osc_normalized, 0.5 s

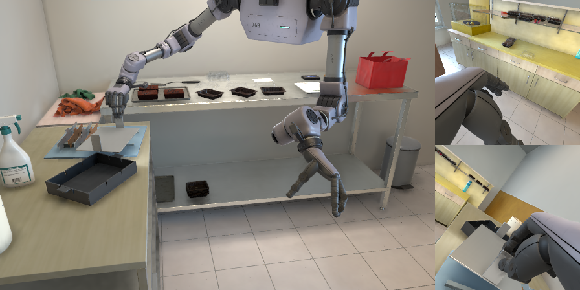R 480 -417 127, 41 28 -87, 71 49 50, 0, tips 15 39 123, 21 53 125, 5 53 125, -12 42 56, -28 40 51. L 513 422 104, 64 3 -77, 12 -99 7, 96, tips 15 12 123, 26 -105 124, 5 -106 125, -16 -106 122, -40 -102 103. Base. Camera 1225 722 595, -69 -59 -42, -65 76 0

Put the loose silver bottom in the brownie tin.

[0.457, 0.529, 0.036, 0.037, -0.061, -0.259, 1.00, 0.000, 0.000, 0.000, 0.000, 0.000, 0.000, 0.000, 0.000, 0.000, 0.000, 0.000, 0.000, 0.000, 0.000, 0.000, 0.000, 0.000, 0.000, 0.000, 0.000, 0.000, -1.00, 0.000, 0.000, 0.000, 0.000, 0.000, 0.000, 0.000, 0.000, 0.000, 0.000, 0.000, 0.000, 0.000, 0.000, 0.000, 0.000, 0.000, 0.000]
